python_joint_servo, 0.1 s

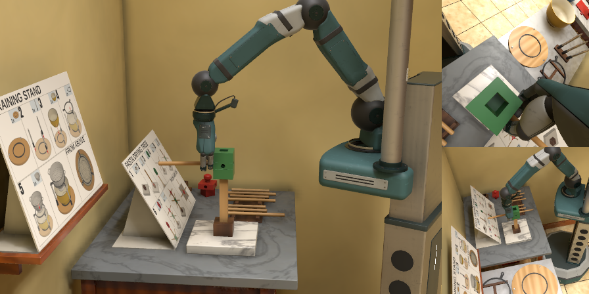R joints -39 27 103 48 -80, 447 274 254, 32 -51 -80, -37 71 -60, 18, tips 14 31 124, 21 64 125, 4 63 126. Torso joints 695. Base. Camera -518 1695 754, 53 -81 -26, -84 -54 0
arm.servo_j([-0.680, 0.466, 1.789, 0.845, -1.396])
arm.gripper.move(0.018)
arm.move_thumb(0.014, 0.031, 0.124)
arm.move_index(0.021, 0.064, 0.125)
arm.move_middle(0.004, 0.063, 0.126)
torso.move(0.695)
base.move(0.000, 0.000, 0.000)

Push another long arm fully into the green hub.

arm.servo_j([-0.683, 0.460, 1.786, 0.853, -1.392])
arm.gripper.move(0.019)
arm.move_index(0.021, 0.063, 0.125)
arm.move_middle(0.004, 0.064, 0.126)
